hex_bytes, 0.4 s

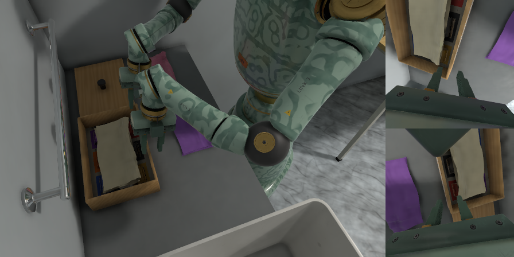R -179 656 580, -15 95 -26, -92 -23 -31, 34. L -120 654 412, -14 95 -26, 92 22 31, 35. Base. Camera 782, 0 81 59, 100 1 0

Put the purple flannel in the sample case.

6A43D076D9076BF819B02969C5376270994B822AEB800800800
